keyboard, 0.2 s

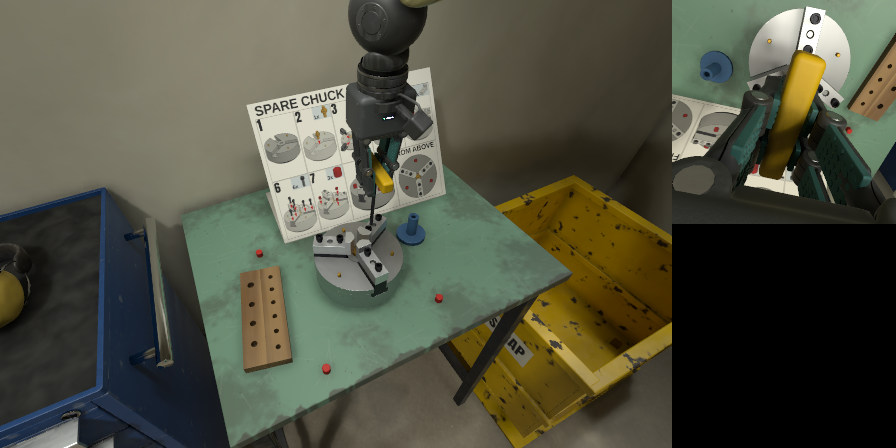R 47 341 438, -2 100 1, -94 -2 -33, 16. Camera 582, -3 71 70, 100 4 0

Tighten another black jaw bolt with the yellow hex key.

> r1 s6 q23 x15
